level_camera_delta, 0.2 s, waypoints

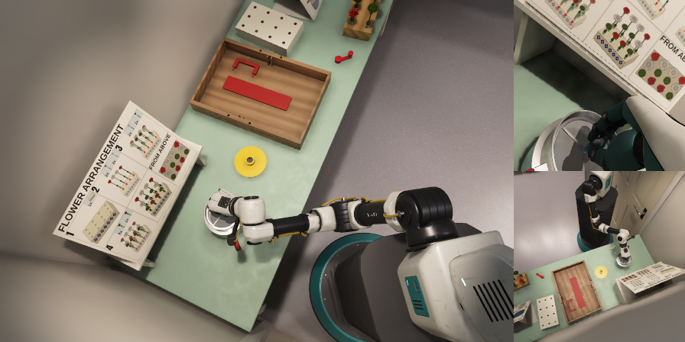R -247 1272 251, -12 99 2, -91 -12 40, 2, tips 15 37 124, 24 54 125, 6 54 125, -10 43 56, -22 42 51. Base. Camera 1436, -10 95 29, 99 10 0

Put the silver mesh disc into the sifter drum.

R501523500500500500498t501513496i498492497m499494497r500500500l500500500 B500500500
